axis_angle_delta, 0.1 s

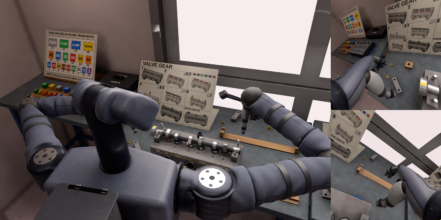R 540 -315 175, 2 5 -100, 97 -23 0, 80, tips 14 -1 124, 24 95 126, 6 94 126, -10 40 66, -22 39 59. L 491 161 161, 14 -20 -97, -83 -55 0, 84, tips 15 3 124, 23 -96 126, 6 -96 125, -10 -40 66, -21 -39 60. Base. Camera -350 -263 874, 78 25 -58, 25 -97 -8

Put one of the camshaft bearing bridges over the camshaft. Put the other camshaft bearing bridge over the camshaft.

right position: 4.9 0.7 -1.7; rotation: 0.66 -0.28 -0.70 2.9; gripper: 8.4; thumb: 0.0 -0.2 0.0; index: 0.0 0.2 0.0; middle: 0.0 0.2 0.0; ring: 0.0 0.0 0.0; little: 0.0 0.0 -0.1
left position: 0.0 0.0 -4.7; rotation: -0.74 -0.67 -0.01 0.1; gripper: 8.4; thumb: 0.0 0.0 0.0; index: 0.0 0.0 0.0; middle: 0.0 0.0 0.0; ring: 0.0 0.0 0.0; little: 0.1 0.0 0.0
